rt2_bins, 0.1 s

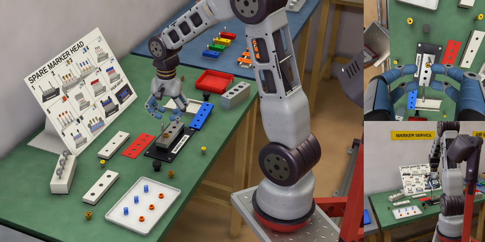R 477 -401 140, -1 0 -100, 78 -62 0, 23, tips 18 -20 131, 18 20 131, -18 19 130, -18 -19 130. Base. Camera 1003 909 1078, -33 -76 -56, -91 41 0

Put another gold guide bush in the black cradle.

0 131 144 127 128 129 94 209 128 128 128 128 128 128 128 128 128 128 128 128 128 128 128
